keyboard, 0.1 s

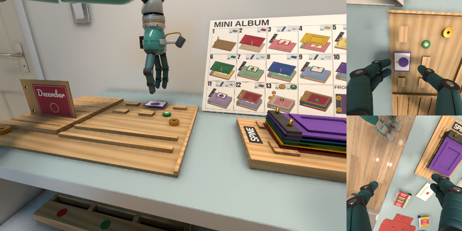R 327 -10 85, 0 100 0, -20 0 98, 114, tips 0 -66 145, 12 65 147, -12 65 147. L -49 84 471, 1 100 1, -25 1 -97, 56, tips 0 38 145, 12 -35 147, -12 -35 147. Base. Head 30 21. Camera 1020, 0 36 93, 100 0 0

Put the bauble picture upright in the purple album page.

L> a2 f11 w3 q1 x1
